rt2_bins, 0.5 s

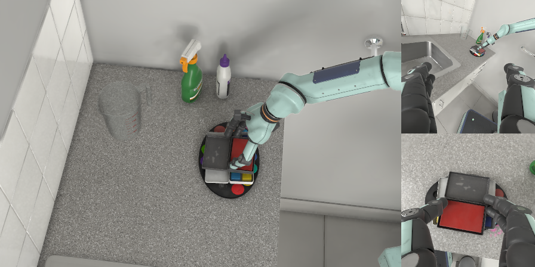R 528 -590 975, 45 -7 -89, -21 -98 -3, 83, tips 0 -57 177, 15 43 178, -15 54 179. L 498 64 1181, 25 -90 -35, -85 -38 37, 152, tips 0 92 177, 15 -91 178, -15 -91 178. Camera 797 239 2419, -11 -52 -85, -98 19 1

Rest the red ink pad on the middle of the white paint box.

0 128 128 127 128 128 128 116 128 124 128 128 128 128 128 135 128 128 128 128 128 128 128 0 128 128 128 128 128 128 128 128 128
